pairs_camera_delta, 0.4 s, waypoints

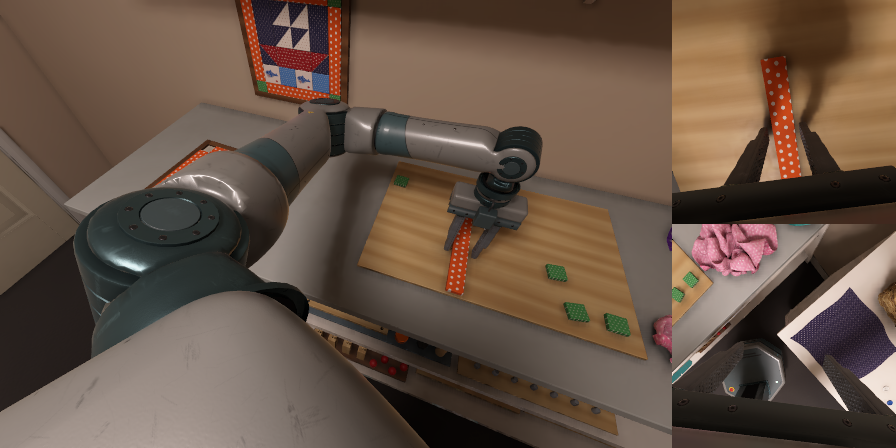R 539 290 156, 0 64 77, 32 73 -61, 128. L 287 54 675, 0 64 77, 93 28 -23, 49. Base. Head 52 50. Camera 581, 0 -64 -77

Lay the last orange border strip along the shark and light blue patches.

R: position x=+0 y=+0 z=+0 | L: position x=+0 y=+0 z=+1 rotation rx=+0.0 ry=-0.1 rz=+0.1 grip=-23 | base forward=+0 left=+0 turn_left=+0.0 | head pan=-0.1 tilt=+0.0
